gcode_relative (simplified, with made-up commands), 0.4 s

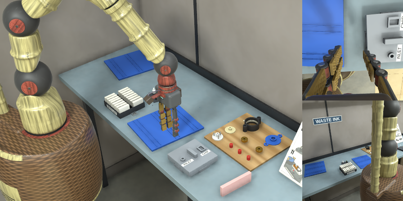R 346 -332 101, 1 2 -100, -24 -97 -2, 44. Base. Camera -620 -1279 1171, 56 60 -57, 68 -73 -9

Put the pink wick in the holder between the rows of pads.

G91 G1 X-13.1 Y-100.8 Z0.9 A-0.5 B0.1 C-0.7 S43.9
